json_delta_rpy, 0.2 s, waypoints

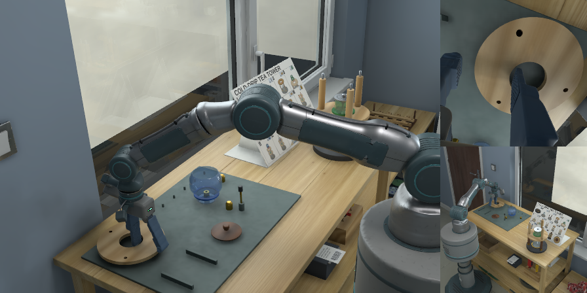R 707 288 41, 0 0 -100, 100 4 0, 80. Base. Camera -194 1115 946, 52 -72 -46, -82 -57 -4

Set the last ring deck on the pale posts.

{"arm": {"position": {"x": -1.6, "y": -1.1, "z": -16.0}, "rotation": {"roll": 0.0, "pitch": -0.1, "yaw": 0.0}}, "base": {"forward": 0.0, "left": 0.1, "turn_left": 0.0}}
